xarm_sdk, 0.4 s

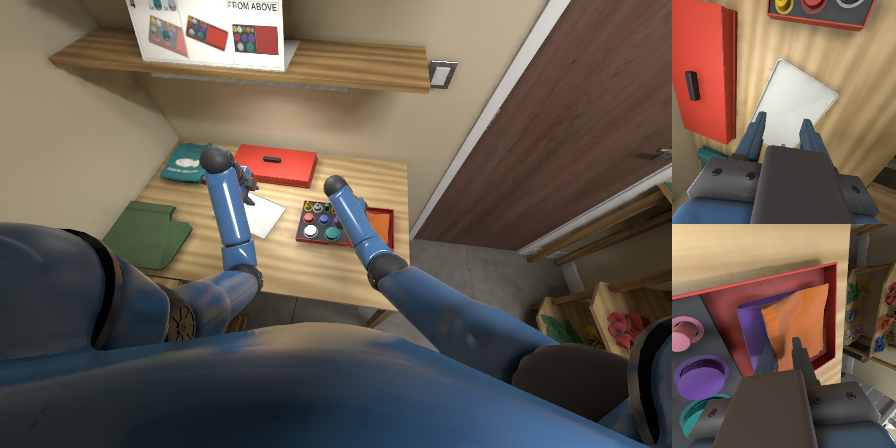R 552 -34 47, 0 -49 -87, 0 -87 49, 24. L 535 367 171, 26 0 -97, -97 0 -26, 49. Base. Camera 97 9 796, 50 7 -86, 14 -99 0
right.set_servo_cartesian([552.5, -34.0, 46.7, 150.9, 0.0, -0.1])
right.set_gripper_position(220)
left.set_servo_cartesian([535.1, 366.6, 170.9, -164.9, 0.1, -89.9])
left.set_gripper_position(446)
base.move(0.0, 0.0, 0.0)

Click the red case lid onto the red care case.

right.set_servo_cartesian([549.1, -24.2, 81.8, 156.1, 0.0, -0.1])
left.set_servo_cartesian([535.0, 366.5, 171.0, -164.9, 0.1, -89.9])
base.move(-0.1, 0.0, 0.0)
